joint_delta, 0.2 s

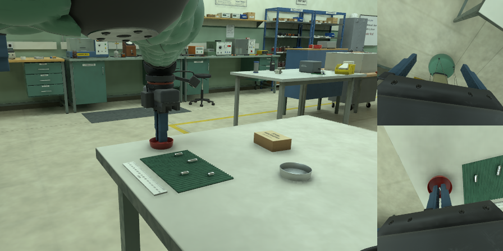R joints 92 24 -100 79 -86 81 -114, 907 -44 26, 0 0 -100, -20 -98 0, 7. L joints 95 51 -81 125 99 -99 75, 617 176 201, 0 0 -100, 0 -100 0, 110. Torso joints 609. Camera 473 -636 250, 64 72 -26, 75 -66 1

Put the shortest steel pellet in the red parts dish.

R496500499500497496500493
